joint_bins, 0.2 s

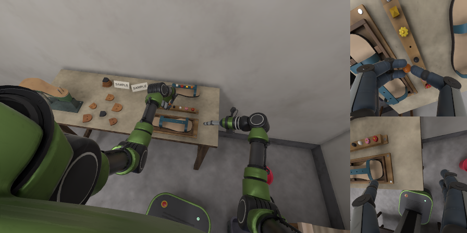R joints -5 11 83 57 -86 79, 572 -44 113, 23 31 -92, 20 -94 -26, 126, tips 0 -75 146, 12 74 147, -12 74 147. L joints 8 15 76 24 -52 145, 641 264 73, 8 -2 -100, 95 -31 8, 7, tips 0 12 129, 12 -12 130, -12 -12 130. Torso joints 712. Camera 98 25 922, 48 18 -86, 36 -93 0

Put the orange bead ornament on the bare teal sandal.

128 128 128 128 128 128 255 128 128 128 128 128 128 128 128 128 112 113 149 112 125 151 0 128 128 128 128 128 128 128 128 128 128
